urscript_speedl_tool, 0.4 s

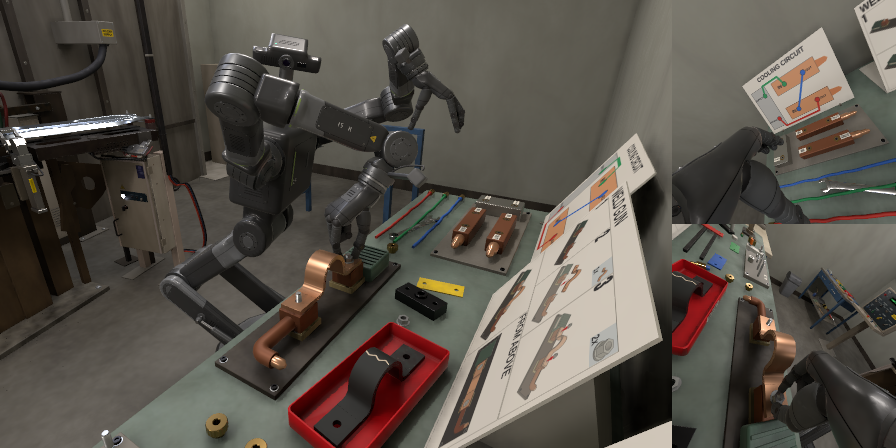R 26 358 669, 0 100 0, -90 0 -43, 7, tips 15 31 125, 16 62 126, 6 45 62, -10 43 56, -22 42 51. L 257 170 1019, 0 100 0, -96 0 28, 96, tips 15 12 123, 21 -106 124, 4 -106 125, -13 -107 122, -28 -104 102. Base. Camera 437, 0 40 92, 100 -1 0

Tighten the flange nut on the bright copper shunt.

speedl(in_tool([0.000, 0.000, 0.000, 0.00, 0.00, -0.54]), a=5) # right
rq_move(218) # right
set_thumb([-0.002, -0.012, 0.000]) # right
set_index([-0.002, 0.015, 0.000]) # right
set_middle([0.000, -0.003, 0.013]) # right
set_ring([0.000, -0.006, 0.010]) # right
set_little([-0.001, -0.005, 0.010]) # right
speedl(in_tool([0.000, 0.000, 0.000, 0.00, 0.00, 0.00]), a=5) # left
rq_move(0) # left
set_thumb([0.000, 0.000, 0.000]) # left
set_index([0.000, 0.000, 0.000]) # left
set_middle([0.000, 0.000, 0.000]) # left
set_ring([0.000, 0.000, 0.000]) # left
set_little([0.000, 0.000, 0.000]) # left
set_base([0.000, 0.000, 0.000])
